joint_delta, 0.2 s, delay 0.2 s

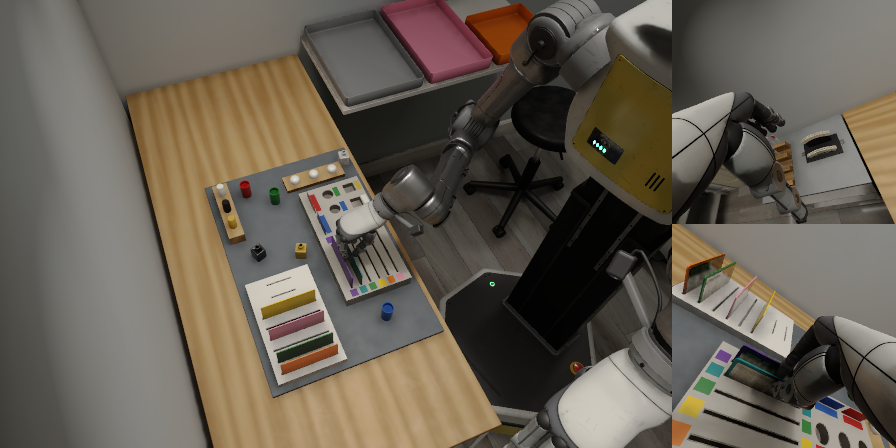R joints -5 23 -23 118 -15 -75 51, 502 -306 87, 11 -4 -99, 93 -36 11, 0, tips 17 38 134, 18 61 136, 7 49 69, -11 46 61. L joints 72 58 -36 117 66 -103 62, 648 224 557, 0 0 -100, -100 0 0, 104, tips 9 10 133, 25 -112 135, 7 -113 135, -11 -113 131. Torso joints 868. Base. Camera 920 198 1156, -34 -46 -82, -81 59 0

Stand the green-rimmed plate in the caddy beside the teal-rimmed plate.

R524522503540547467465503t500499500i498504499m500498506r500497510 L501500500499500500500500 B500500500
